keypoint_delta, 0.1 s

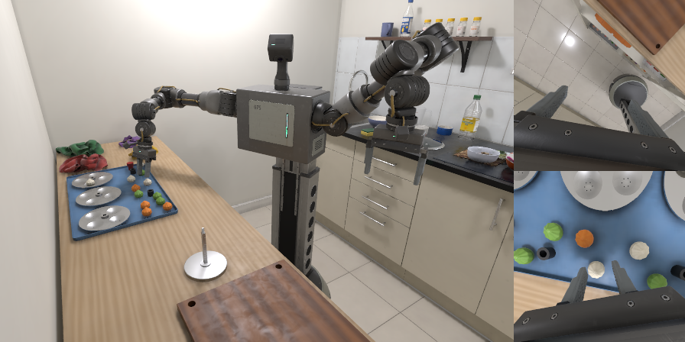R -527 579 1318, -13 98 -18, -82 -1 57, 44. L 346 323 731, 0 100 0, -82 0 57, 110. Base. Camera 643, 0 39 92, 100 0 0

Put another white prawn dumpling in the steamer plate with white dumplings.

R512501499503501503503501503 L500500500
